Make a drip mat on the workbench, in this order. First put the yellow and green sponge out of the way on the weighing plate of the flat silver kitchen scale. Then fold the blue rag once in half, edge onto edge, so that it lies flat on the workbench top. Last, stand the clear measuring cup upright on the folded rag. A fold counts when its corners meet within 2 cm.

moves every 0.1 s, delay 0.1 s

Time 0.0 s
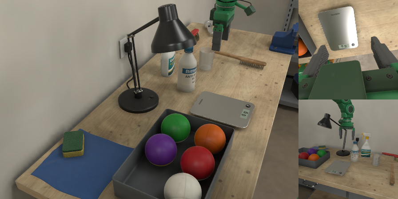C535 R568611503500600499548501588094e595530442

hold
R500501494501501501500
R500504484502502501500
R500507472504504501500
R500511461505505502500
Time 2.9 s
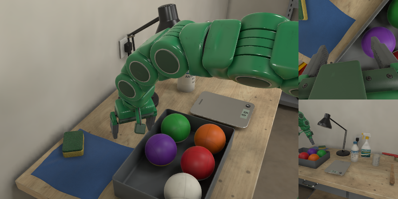C535 R490639419489596526594502533094e546549361

R453509508499505501500
R458509509499505500500
R464508508499504500500
R466508508499503501500
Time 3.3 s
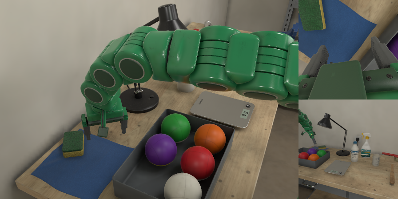C535 R468644423493596527597501524094e532558373

R469507508499503500500
R472506508499503500500
R473505508500503501500
R474505508500503501500e480517526
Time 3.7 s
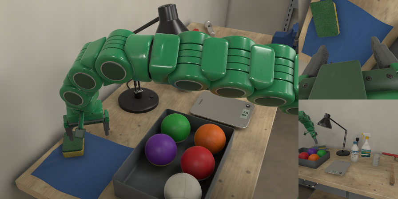C535 R455647426494596527598500519094e523566386

R473509508499503500500e476517522
R473513508499503500500e473519518
R473514508500503500500e474522514
R479517507e479522510
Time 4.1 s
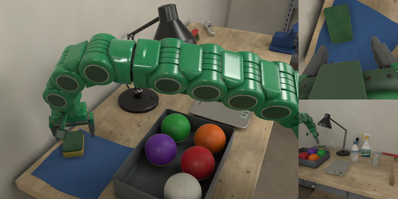C535 R444651429496596526599500515094e513574396

R487518505501501500500
R493511502
hold
hold
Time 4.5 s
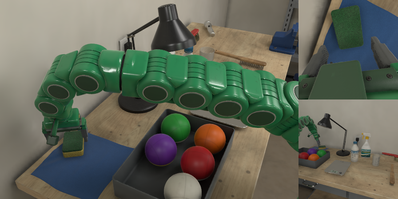C535 R439657431497596527599500513094e506582399

hold
R500504507500500500495
R500509514500499500488
R500516516
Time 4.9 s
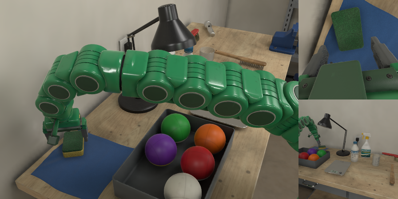C535 R439658433497596528599500513086e506582400

R500521514
R499521510
R499516506
R500508503
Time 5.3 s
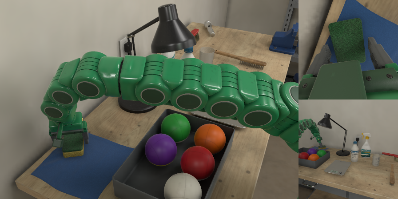C535 R439667438497596527599499514082e505587404

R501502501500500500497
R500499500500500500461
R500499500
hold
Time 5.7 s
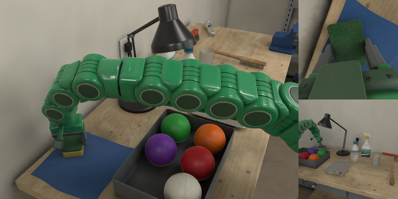C535 R438668438496596527599500514059e505588404

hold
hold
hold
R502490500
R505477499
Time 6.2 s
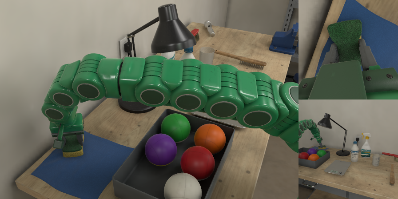C535 R439667438497596527599500514045e505588404

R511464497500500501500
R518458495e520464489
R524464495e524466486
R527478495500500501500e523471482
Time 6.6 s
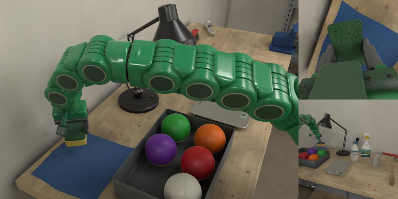C535 R445652437495596528599501514060e511576401

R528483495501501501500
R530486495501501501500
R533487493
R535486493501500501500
